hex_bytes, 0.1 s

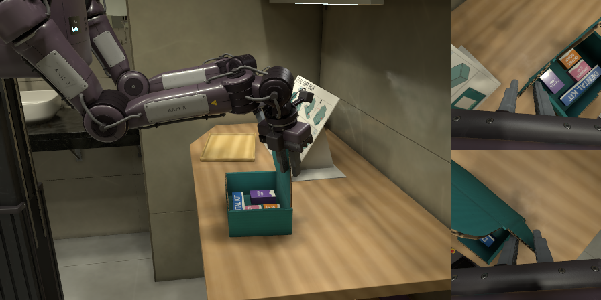R 139 370 877, 19 96 21, 73 1 -68, 23. L 125 368 1166, 38 85 -36, -69 0 -73, 23. Base. Camera 556, -1 34 94, 100 3 0

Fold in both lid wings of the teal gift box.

800800800800800800D28800800800800800800D07800800800
